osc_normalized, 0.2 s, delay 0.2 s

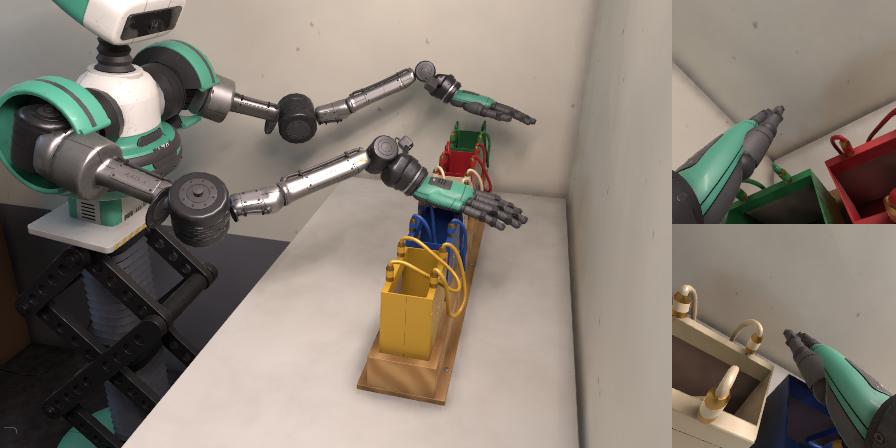R 727 19 129, 32 9 -94, 95 -5 32, 29, tips 55 104 74, 27 144 96, 4 153 102, -18 145 97, -40 123 85. L 730 430 184, 32 -11 -94, -95 -7 -32, 30, tips 55 -104 74, 27 -143 97, 4 -154 102, -17 -145 97, -40 -123 85. Base. Camera 798 -1057 641, -26 87 -42, 96 28 -1

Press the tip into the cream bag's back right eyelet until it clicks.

[-0.003, 0.000, 0.133, 0.000, 0.000, 0.000, 0.39, 0.000, 0.000, 0.000, 0.000, 0.000, 0.000, 0.000, 0.000, 0.000, 0.000, 0.000, 0.000, 0.000, 0.000, 0.000, -0.006, 0.140, -0.115, -0.004, 0.008, 0.020, 0.38, 0.000, 0.000, 0.000, 0.000, 0.000, 0.000, 0.000, 0.000, 0.000, 0.000, 0.000, 0.000, 0.000, 0.000, 0.000, 0.002, 0.001, 0.000]
